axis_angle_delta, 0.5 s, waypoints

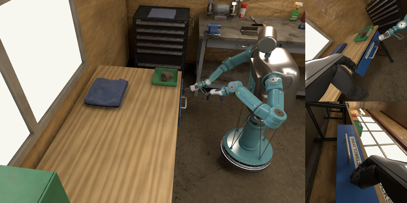R 650 -109 731, 85 -2 -53, 36 76 54, 0, tips 14 42 124, 22 52 125, 4 49 123. L 455 280 964, 5 -3 -100, -89 46 -5, 68, tips 15 -5 124, 21 -89 126, 5 -88 125. Base. Camera 697 1545 1979, 11 -76 -64, -99 -14 1

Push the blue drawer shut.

right position: 0.8 -0.1 0.0; rotation: -0.07 0.19 -0.98 0.1; thumb: 0.0 0.3 -0.1; index: -0.1 -0.3 -0.1; middle: 0.0 0.2 0.2
left position: 0.1 0.0 0.0; rotation: 0.17 0.74 0.65 0.3; gripper: 6.7; thumb: 0.0 -0.1 0.0; index: 0.0 0.0 0.0; middle: 0.0 0.0 0.0
base: 0.0 0.0 0.0
